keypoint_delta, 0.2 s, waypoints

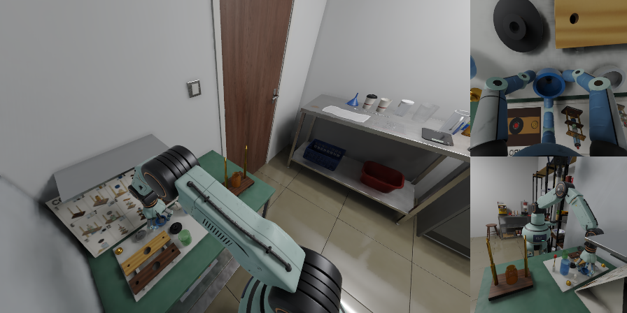R -371 749 400, -1 100 0, -97 -1 -23, 49, tips 0 -32 147, 29 17 146, -28 16 147. Base. Camera 781, 0 64 77, 100 0 0

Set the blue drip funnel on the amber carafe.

R500500500484500496516500504t500506498i492495497m508495497
